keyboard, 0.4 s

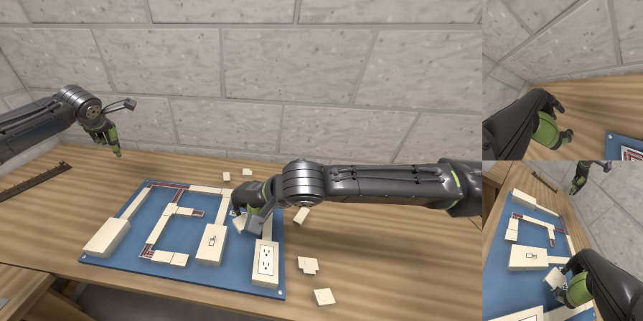R 10 404 292, -3 100 4, -73 -5 68, 15, tips 14 27 124, 15 68 125, 7 45 63, -10 43 56, -22 42 51. L -421 346 527, 0 100 0, 52 0 -86, 22, tips 15 -21 124, 15 -73 125, 6 -43 74, -10 -40 66, -21 -39 59. Base. Camera 497, 0 60 80, 100 0 0

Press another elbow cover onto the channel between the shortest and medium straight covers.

R> a108 f2 s17 q22 x15 L> x1
